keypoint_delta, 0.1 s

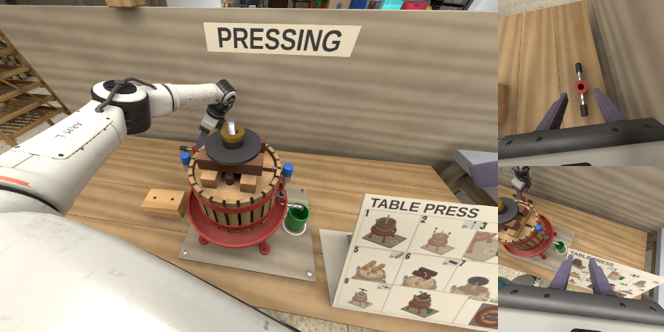R 271 129 110, -1 87 50, 100 0 3, 38. L -207 456 568, -50 86 8, 18 1 98, 64. Base. Camera 529, 0 73 68, 100 0 0

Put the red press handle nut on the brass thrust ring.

R500500500 L495510502500500500500500500 B500500500
